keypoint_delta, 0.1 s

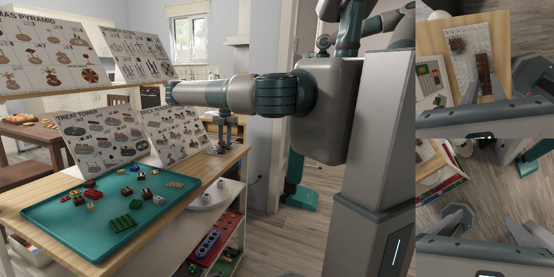R 583 153 1256, 0 100 0, 91 0 42, 128. L 88 417 1210, 0 100 0, 89 0 -46, 31. Base. Camera 458, 0 30 95, 100 1 0

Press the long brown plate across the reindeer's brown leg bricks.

R500500500499500500499500500 L500513499473499514527499485 B500500500
